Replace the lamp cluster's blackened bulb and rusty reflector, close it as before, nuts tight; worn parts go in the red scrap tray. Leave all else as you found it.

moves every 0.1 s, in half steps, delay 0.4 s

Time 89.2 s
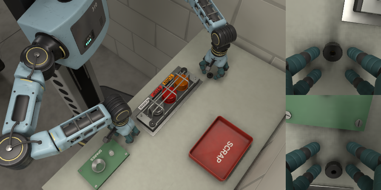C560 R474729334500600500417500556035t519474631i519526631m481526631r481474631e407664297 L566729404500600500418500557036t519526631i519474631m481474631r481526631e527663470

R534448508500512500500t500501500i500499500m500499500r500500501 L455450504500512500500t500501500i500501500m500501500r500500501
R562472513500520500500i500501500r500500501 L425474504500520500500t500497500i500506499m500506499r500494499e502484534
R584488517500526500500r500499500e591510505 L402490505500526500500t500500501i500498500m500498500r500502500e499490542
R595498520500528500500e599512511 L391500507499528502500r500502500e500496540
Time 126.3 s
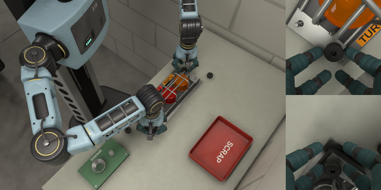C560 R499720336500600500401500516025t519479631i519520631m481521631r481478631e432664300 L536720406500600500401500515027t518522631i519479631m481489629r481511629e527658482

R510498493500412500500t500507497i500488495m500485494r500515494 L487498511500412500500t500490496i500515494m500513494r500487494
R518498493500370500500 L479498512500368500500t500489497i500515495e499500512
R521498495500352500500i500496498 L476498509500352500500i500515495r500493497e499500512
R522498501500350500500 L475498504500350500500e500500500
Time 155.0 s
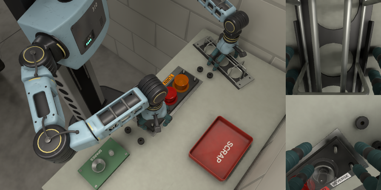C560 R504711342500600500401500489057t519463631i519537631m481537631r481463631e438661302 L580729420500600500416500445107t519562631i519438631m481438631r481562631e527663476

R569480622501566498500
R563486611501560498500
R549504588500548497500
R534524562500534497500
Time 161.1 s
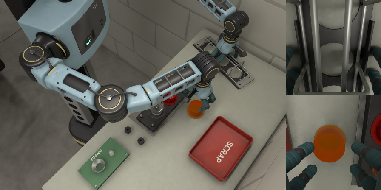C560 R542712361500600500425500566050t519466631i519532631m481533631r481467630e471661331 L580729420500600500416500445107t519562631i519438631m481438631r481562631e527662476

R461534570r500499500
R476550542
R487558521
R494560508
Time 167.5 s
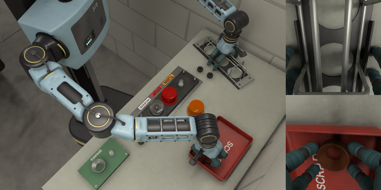C560 R551726311520598493427520565041t519471631i519529631m481530631r481470631e463666320 L580729420500600500416500445107t519562631i519438631m481438631r481562631e527662476

R493444500
R486426499
R467430498500500503500
R442446497502500504500
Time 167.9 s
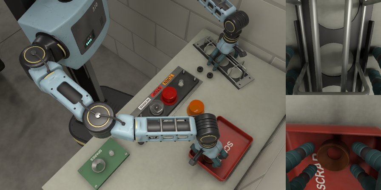C560 R551726311520598493427520565049t519467631i519533631m481533631r481467631e463666320 L580729420500600500416500445107t519562631i519438631m481438631r481562631e527662476

R412468492502500507500
R383484491502500507500
R361494487503500510500
R351498487503500510500
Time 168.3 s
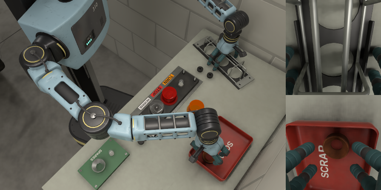C560 R549716311520598493427520565050t519467631i519533631m481533631r481467631e461662318 L580729420500600500416500445107t519562631i519438631m481438631r481562631e527662476

R348500488505500511500
R348500488505500511500
R348500488506500512500
R348500488506500512500
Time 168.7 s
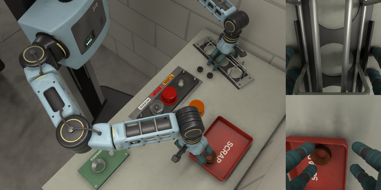C560 R533712310517598493426517565050t519467631i519533631m481533631r481467631e447661306 L580729420500600500416500445107t519562631i519438631m481438631r481562631e527662476

R347500489506500512500
R347500489505500511500
R348498488505500511500
R348498488505500511500
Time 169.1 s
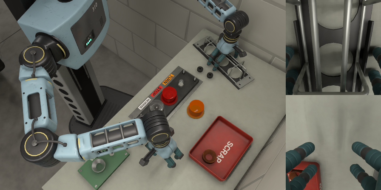C560 R508711308513599495426513566050t519467631i519533631m481533631r481467631e425661298 L580729420500600500416500445107t519562631i519438631m481438631r481562631e527663476

R349498489505500511500
R354500490505500511500
R372500493503500510500e391484544
R397498491503500510500e418488541
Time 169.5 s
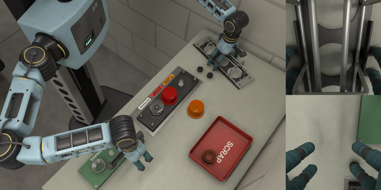C560 R483711306508600497425508566050t519467631i519533631m481533631r481467631e403658297 L580729420500600500416500445107t519562631i519438631m481438631r481562631e527663476

R431500496
R461500499 L499500502
hold
hold
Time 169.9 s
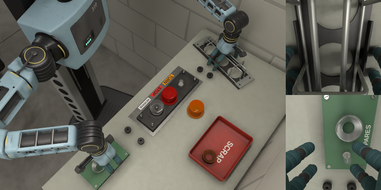C560 R460711304503600499425503566050t519467631i519533631m481533631r481467631e381654304 L580729420500600500416500445107t519562631i519438631m481438631r481562631e527663476

hold
R501516498
R504536498
R504556498
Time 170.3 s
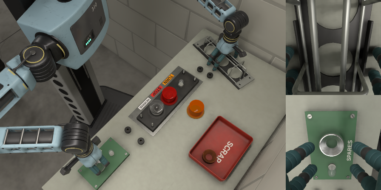C560 R451711303500600500425500566050t519467631i519533631m481533631r481467631e374653308 L580729420500600500416500445107t519562631i519438631m481438631r481562631e527663476

R503564500
R500556500
R499544502t500506500i500494500m500494500r500506500
R498526503t500501500i500497500m500497500r500503500
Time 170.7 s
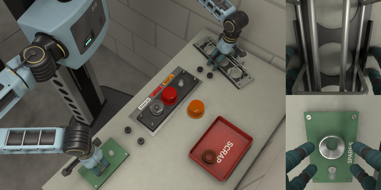C560 R451715303500600500425500566050t519467631i519533631m481533631r481467631e375653308 L579729420500600500416500445107t519562631i519438631m481438631r481562631e527663476

R498514503t500505500i500492499m500492499r500508499
R499504502t500504500i500495500m500495500r500505500
Ri500495500m500495500r500505500
Rt500504500i500496500m500499500r500501500
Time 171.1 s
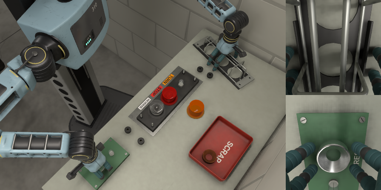C560 R452724302500600500425499566045t519470631i519531631m481531631r481469631e377653307 L580729420500600500416500445107t519562631i519438631m481438631r481562631e527663476

Rt500500501i500499500r500501500
Rt500503500i500495499m500494499r500506499
Rt500505499i500491498m500490498r500510498
hold
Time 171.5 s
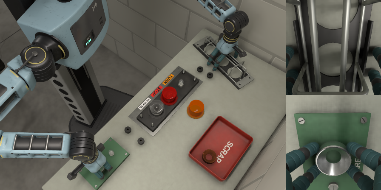C560 R452725302500600500425500566035t519474631i519525631m481526631r481474631e377653307 L580729420500600500416500445107t519562631i519438631m481438631r481562631e527663476

Rr500510498
R498486503m500491498r500510497
R499464504i500492498r500511497
R508438513t500505498
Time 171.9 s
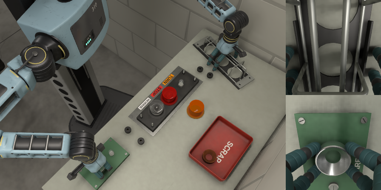C560 R452725302500600500425500566031t519476631i519523631m481524631r481475631e377653307 L580729420500600500416500445107t519562631i519438631m481438631r481562631e527663476

R521418525m500490497
R542420548i500490497m500489497r500512497
R564438572t500505499i500489497m500488497r500513497
R585462594
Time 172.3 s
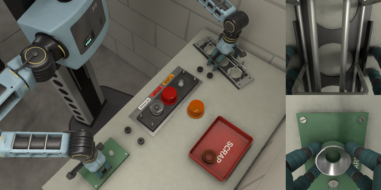C560 R451722302500600500425500566031t519476631i519523631m481524631r481475631e376653307 L580729420500600500416500445107t519562631i519438631m481438631r481562631e527663476

R598480609r500513496
R605492617t500506499
R608498619e663522473
R607500621
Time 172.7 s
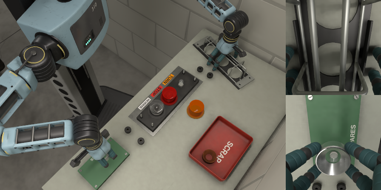C560 R459710310500600500425500566030t519476630i519523630m481524631r481475631e381654304 L579729420500600500416500445107t519562631i519438631m481438631r481562631e527663476

R607500621
R607500621
R607500621
R607500621
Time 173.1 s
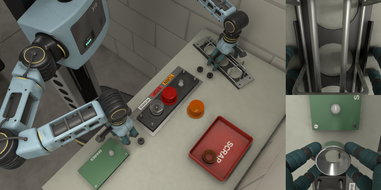C560 R474709326499600500425500566030t519476630i519523631m481524631r481475631e404658297 L580729420500600500416500445107t519562631i519438631m481438631r481562631e527663476

R609500622
R609500622
R607500621
R607500618
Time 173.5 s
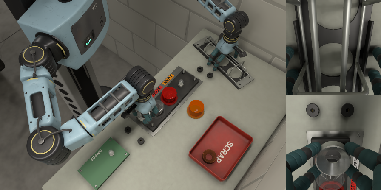C560 R495709348499600500425499566030t519476631i519523631m481524631r481476631e432661300 L580729420500600500416500445107t519562631i519438631m481438631r481562631e527663476

R602500615
R591500602
R574500582
R550500554
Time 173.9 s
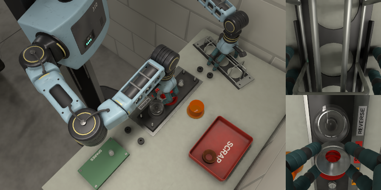C560 R513709368499600500425499566030t519476631i519523631m481524631r481476631e456662313 L580729420500600500416500445107t519562631i519438631m481438631r481562631e527662476

R527500527
hold
hold
hold
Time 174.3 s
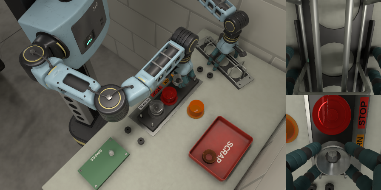C560 R528709384498600500425499566030t519476631i519523631m481524631r481476631e471661331 L580729421500600500416500445107t519562631i519438631m481438631r481562631e527662476

hold
hold
hold
R497500498
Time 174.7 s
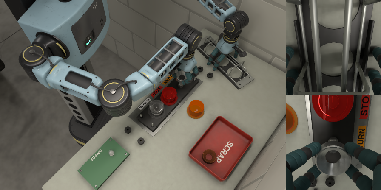C560 R531709386500600500425500566030t519476631i519523631m481524631r481476631e474661335 L580729420500600500416500445107t519562631i519438631m481438631r481562631e527662476

R498500496
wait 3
R496514499
R493530500
R493546500
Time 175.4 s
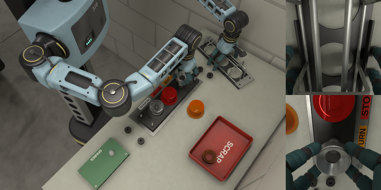C560 R531709386500600500425500566030t519476631i519523631m481524631r481476631e474661335 L580729420500600500416500445107t519562631i519438631m481438631r481562631e527662476

R494552501
R497548500
R496540499t500505499m500488496
R497534498
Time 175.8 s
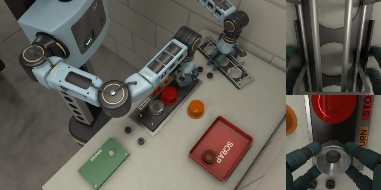C560 R531712386500600500425500566030t519476631i519523631m481524631r481476631e473662335 L580729421500600500416500445107t519562631i519438631m481438631r481562631e527662476

R497528498
R497520500
hold
hold
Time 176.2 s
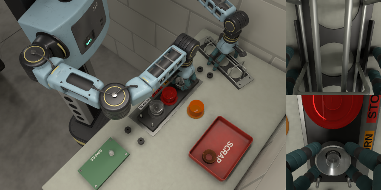C560 R530720386500600500425500566030t519476631i519523631m481524631r481475631e473665335 L580729420500600500416500445107t519562631i519438631m481438631r481562631e527662476

hold
hold
R497498498500502500500t500503499i500494498m500494498r500507498
R498498499500504500500t500501500i500501500m500501500r500501500
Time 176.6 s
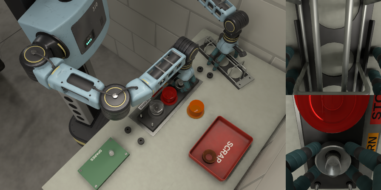C560 R530724386500600500425500566030t519476631i519523631m481524630r481475631e473667335 L580729421500600500416500445107t519562631i519438631m481438631r481562631e527662476

R498498499500502500500t500498500i500502500m500502500r500498500
R498494499t500496500i500504500m500504500r500496500
R496476499t500492500i500508500m500507500r500492500
R497454498t500497500i500503500m500502500r500498500
R501434488t500491500i500509500m500508500r500492500
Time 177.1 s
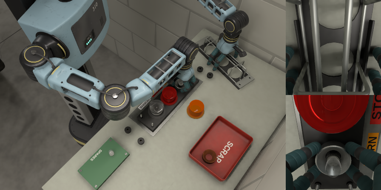C560 R530724386500600500426500567032t519476631i519524631m481525631r481475631e473667335 L580729421500600500416500445107t519562631i519438631m481438631r481562631e527662476

R509428474
R525440446m500506500
R538460418500498500500
R549480392i500502500
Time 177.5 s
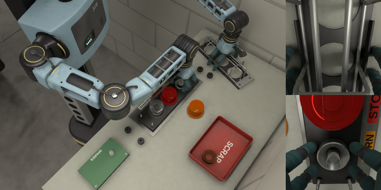C560 R530719386500600500426500567043t519470631i519529631m481530631r481470631e473666335 L580729420500600500416500445107t519562631i519438631m481438631r481562631e527662476

R554490383
R548494394
R536496417
R521498451
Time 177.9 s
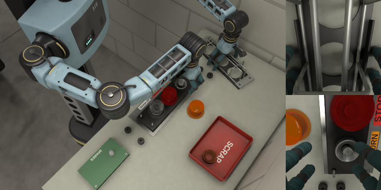C560 R534711379500600500426500567056t519463631i519536631m481536631r481464631e472661333 L580729421500600500416500445107t519562631i519438631m481438631r481562631e527662476

hold
hold
hold
hold
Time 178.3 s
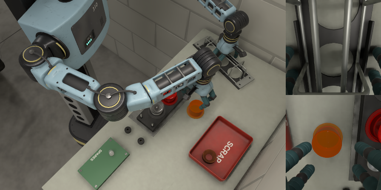C560 R543709360499600501425499566057t519463631i519537631m481536631r481464631e472659331 L580729420500600500416500445107t519562631i519438631m481438631r481562631e527662476

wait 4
R496516499
R496536499
R496556499
R497564498
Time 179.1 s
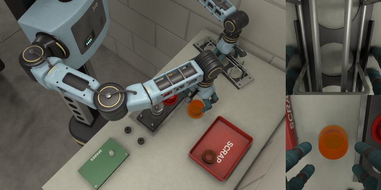C560 R544709358500600500425500566057t519463631i519537631m481536631r481464631e472659331 L580729420500600500416500445107t519562631i519438631m481438631r481562631e527662476

R496558499
R496546499t500505500i500495500m500495500r500505500
R496528499
R497514498t500505500i500495500r500505500
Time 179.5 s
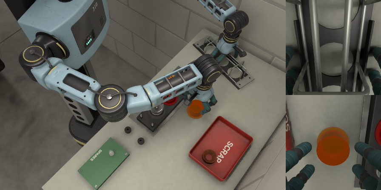C560 R543715358500600500425500566057t519463631i519537631m481536631r481464631e471661331 L580729420500600500416500445107t519562631i519438631m481438631r481562631e527662476

R498504499t500505500i500495500m500495500r500505500
Rt500505500i500495500r500505500
R497500500t499500500i500499500m500499500r500501500
Rt500502499i500495499m500494499r500506499
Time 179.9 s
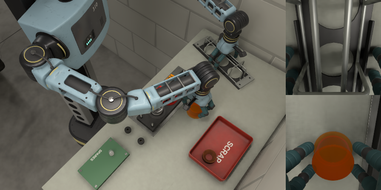C560 R543723358500600500425500566050t519467631i519533631m481533631r481467631e471665332 L580729420500600500416500445107t519562631i519438631m481438631r481562631e527662476

Rt500505499i500491498m500489498r500511498
Rt500507498i500488497m500486497r500514497
Rt500506499i500489498m500487498
hold
R497486500
R496466502
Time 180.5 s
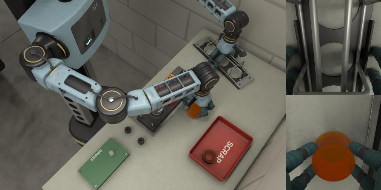C560 R543723358500600500425500566040t519472630i519528630m481530631r481470631e471665332 L580729420500600500416500445107t519562631i519438631m481438631r481562631e527662476

R492440511
R483418527
R472416551
R459430576
R450452595
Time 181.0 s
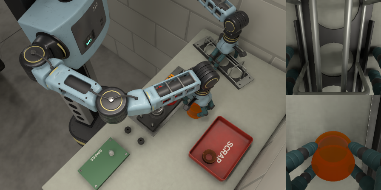C560 R543722358500600500425500566039t519472630i519527630m481529631r481470631e471664331 L580729420500600500416500445107t519562631i519438631m481438631r481562631e527662476

R446470607
R448480601
R456488587
R468492561
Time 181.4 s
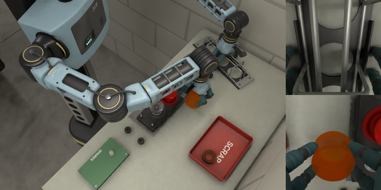C560 R540709365500600500425500566039t519472630i519527630m481529631r481470631e471659331 L580729420500600500416500445107t519562631i519438631m481438631r481562631e527662476

R481496533
hold
hold
hold
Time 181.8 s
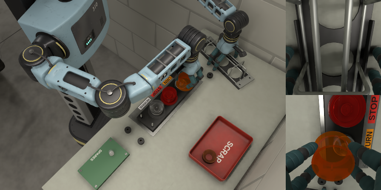C560 R532705382500600500425501566039t519472630i519527630m481529631r481470631e473658334 L580729421500600500416500445107t519562631i519438631m481438631r481562631e527662476

R497514500
R496530502
R496544502
R497550500
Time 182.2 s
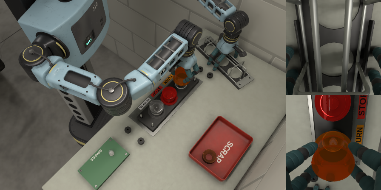C560 R530705386500600500425500566039t519472630i519527630m481529631r481470631e474658335 L580729420500600500416500445107t519562631i519438631m481438631r481562631e527662476

R498546499
R498540499
R497534500
R497528500
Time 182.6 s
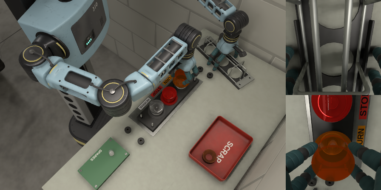C560 R530710386500600500425500566039t519472630i519527630m481529631r481470631e474660335 L580729421500600500416500445107t519562631i519438631m481438631r481562631e527662476

R496520499
hold
hold
hold
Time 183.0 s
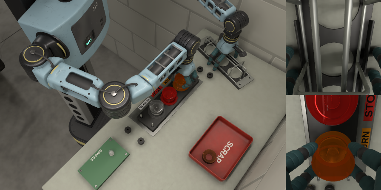C560 R530716386500600500425500566039t519472630i519527630m481529631r481470631e473663335 L580729420500600500416500445107t519562631i519438631m481438631r481562631e527662476

R498500499500502500500t500503500i500495499m500494499r500507499
Rt500501500i500501500m500501500r500501500
Rt500498500i500502500m500502500r500498500
R497496500t500496500i500504500m500504500r500496500
R497478500t500492500i500508500m500506500r500493500
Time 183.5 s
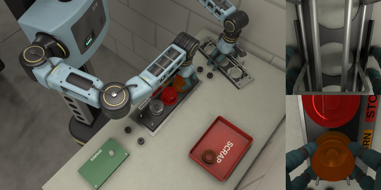C560 R530718386500600500425500566039t519472630i519527630m481529631r481470631e473664335 L580729421500600500416500445107t519562631i519438631m481438631r481562631e527662476

R496456499i500508500m500506500r500493500
R490436493i500505500m500504500r500497500
R481430481
R465440460
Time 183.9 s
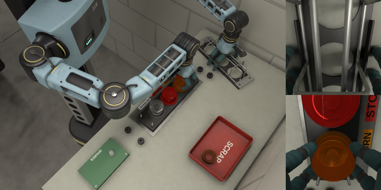C560 R530718386500600500426500567044t519470630i519530630m481532631r481468631e473664335 L580729421500600500416500445107t519562631i519438631m481438631r481562631e527663476

R445460437
R425476413
R411486398
R405492393t500499501
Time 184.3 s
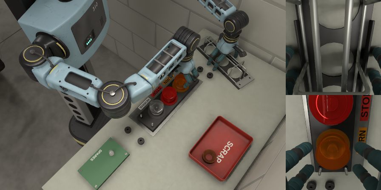C560 R529710385500600500426500567056t519464630i519536631m481537631r481463631e473661334 L580729421500600500416500445107t519562631i519438631m481438631r481562631e527662476

R409498398
R426512418
R444532441
R468552466
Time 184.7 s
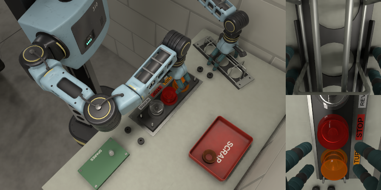C560 R519705373501600500426500567057t519463630i519537630m481537631r481463631e464659321 L580729420500600500416500445107t519562631i519438631m481438631r481562631e527663476

R485564484
R494564495
R496556499
R496536499e499510502
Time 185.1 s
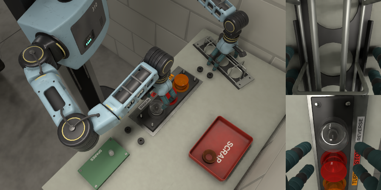C560 R506706359501600500426500567058t519462631i519537630m481537631r481463631e450661308 L580729420500600500416500445107t519562631i519438631m481438631r481562631e527663476

R497518500
hold
hold
hold
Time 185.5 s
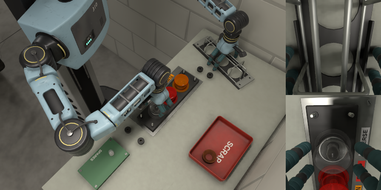C560 R505716357500600500426500567058t519462631i519537630m481537631r481463631e447665307 L580729420500600500416500445107t519562631i519438631m481438631r481562631e527663476

R498498499t500506500i500495501m500494500r500506500
Rt500511500m500490500r500510500
Rt500505499i500495500m500495500r500505500
R498498499t500505500i500495500m500495500r500505500
R498498499501498498500i500495500m500500501r500499500
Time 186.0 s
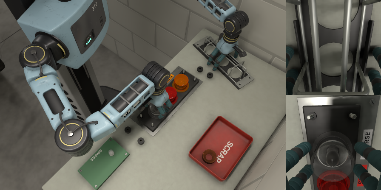C560 R504719357500600500426500567058t519462631i519537630m481537631r481463631e447665307 L580729420500600500416500445107t519562631i519438631m481438631r481562631e527662476

R498496499t500503499i500496499m500495499r500505499
R497482500t500506498i500492498m500489498r500510498
R497464500t500509498i500488497m500485496r500515497
R501440498m500486497
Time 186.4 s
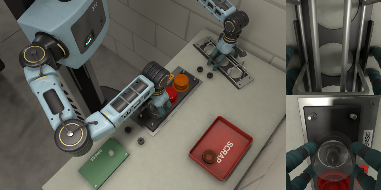C560 R504718357500600500426500567045t519470631i519531631m481531631r481469631e446665307 L580729420500600500416500445107t519562631i519438631m481438631r481562631e527662476

R506426495
R520430483
R535450469
R554486453
